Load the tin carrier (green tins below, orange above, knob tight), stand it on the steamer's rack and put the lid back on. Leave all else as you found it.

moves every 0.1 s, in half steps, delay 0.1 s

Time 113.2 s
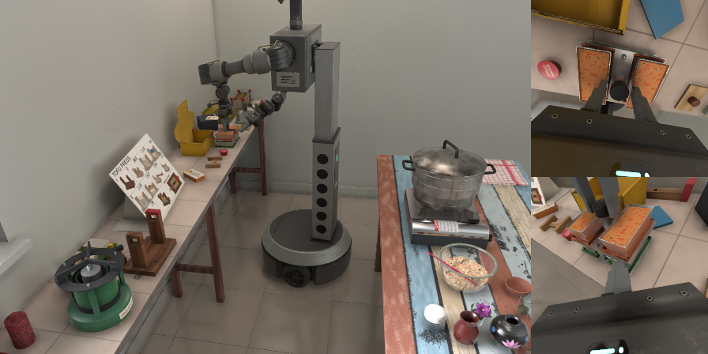C528 R450742848424550458452500588000e533685929 L432731835500600500501500600044e423638780

L500498500500380500500e499492504
L500500498498378500500e502502500
L500500500500382500500e501498506
L502500500500380500500e500498500
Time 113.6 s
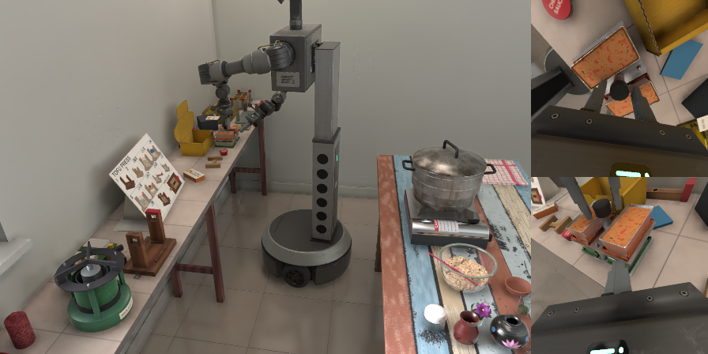C528 R450742848424550458452500588000e533685929 L432731835500600500428500569044e423637781

L500500500500380500500e500498502
L500500500500380500500e500502498
L500500500500380500500e500502498
L502500500500378500500e500496500
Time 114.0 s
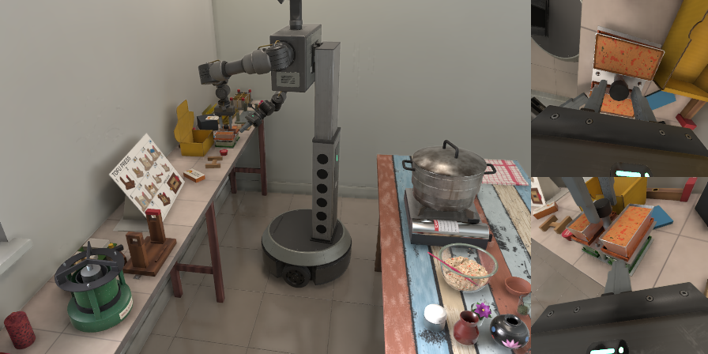C528 R450742848424550458452500588000e533685929 L432731835499600500400499495044e423638781

L500500500500380500500e500502498
L500500500500394500500
L500500498500424500500
L500502498500456500500
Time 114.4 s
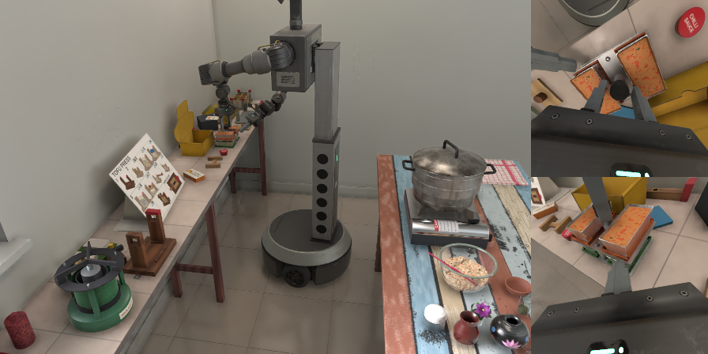C528 R450742848424550458452500588000e533685929 L432731835500600500431500428044e423639780

L500502500500482500500
hold
hold
hold
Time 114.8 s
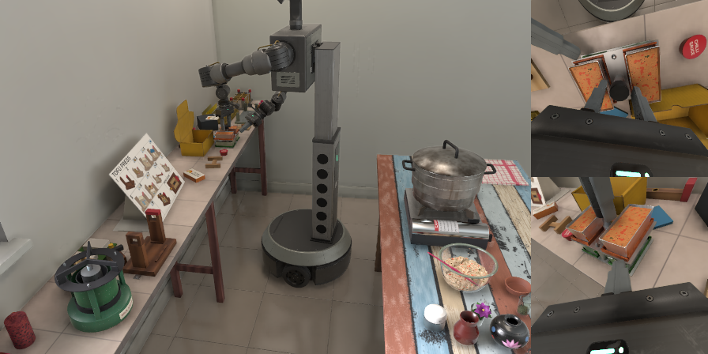C528 R450742848424550458452500588000e533685929 L432731835500600500441500419044e424640780

hold
hold
L500500498
L500502498
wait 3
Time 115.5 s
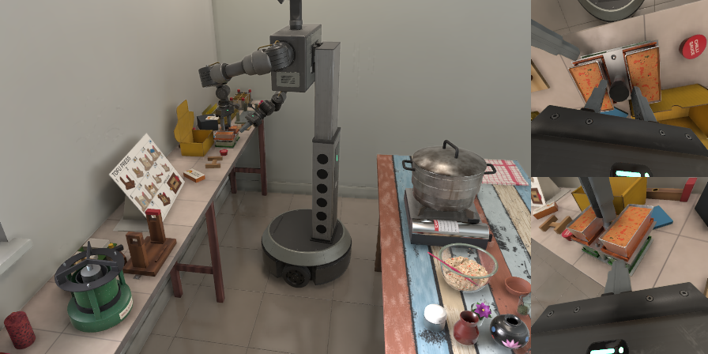C528 R450742848424550458452500588000e533685929 L432732835500600500441500419044e423640780

L500500500500500500460
L500500500500500500460
L500500500500500500460
L500500500500500500469
hold
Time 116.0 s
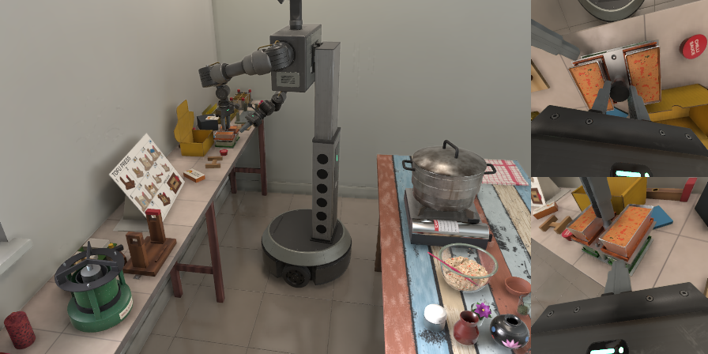C528 R450742848424550458452500588000e533685929 L432732835500600500441500419030e424640780

hold
L500500500500508500500
L500500500500524500500
L500500500500552500500e497482506
L500500500500586500500
L500500500500610500500
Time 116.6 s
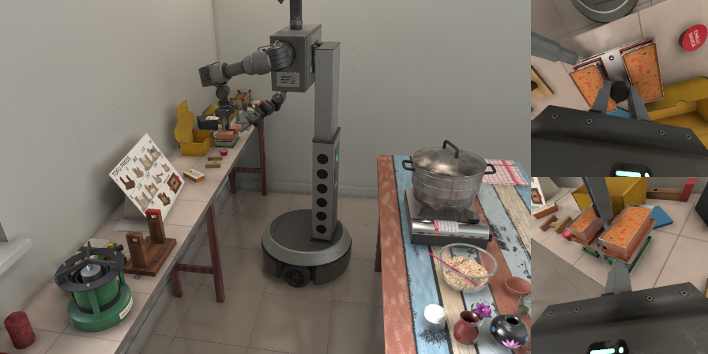C528 R450742848424550458452500588000e533685929 L432732835500600500423500436030e423638781

L500500500500618500500e497468512
L500500500500618500500
L500500500500620500500
L500500500500620500500e500464514
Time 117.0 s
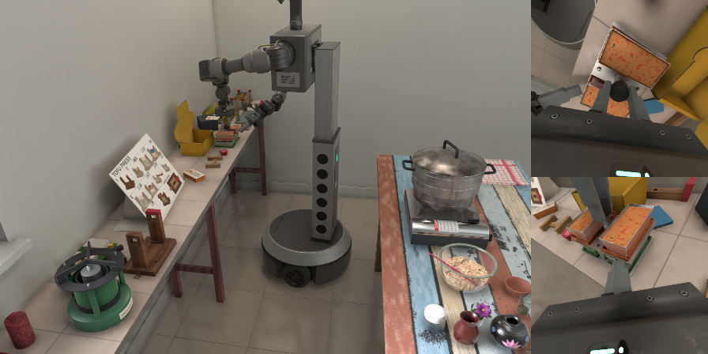C528 R450742848424550458452500588000e533685929 L432732835500600500400500510030e423632783

L500500500500620500500
L500500500500618500500
L500500500500620500500
L500500500500620500500
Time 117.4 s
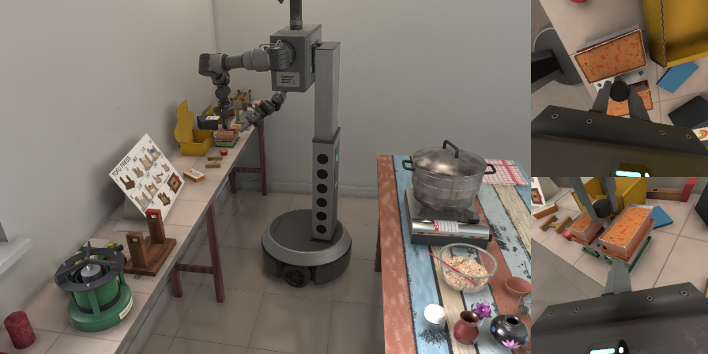C528 R450742848424550458452500588000e533685929 L432732835500600500439500579030e423625786

L500500500500620500500e501488504
L500500500500620500500e500498500
L500500498500620500500e499504496
L500498498500620500500
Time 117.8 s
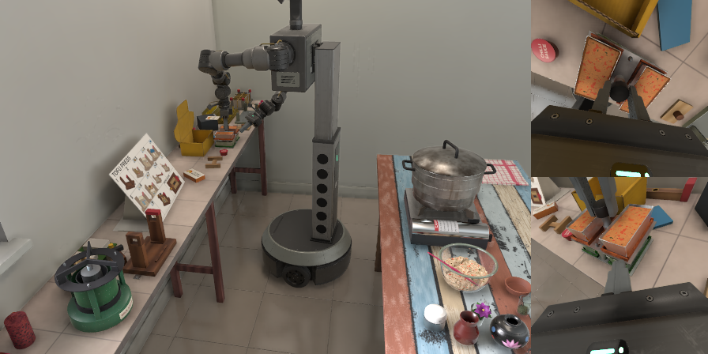C528 R450742848424550458452500588000e533685929 L432732835500600500516500599030e423624787

L500498498500620500500
L500498498500620500500e501490504
L500498498500620500500e500498500
L500498498500620500500e500500500
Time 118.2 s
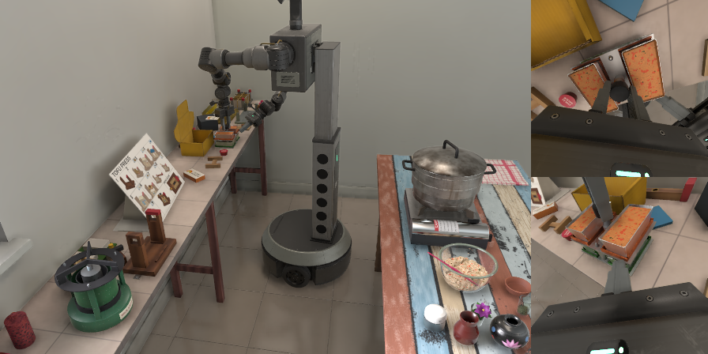C528 R450742848424550458452500588000e533685929 L432732835500600500583500556030e424622789

L500498498500620500500e500500500
L500498498500622500500e500498500
L500498498500620500500e500498500
L500498498500620500500e500500500
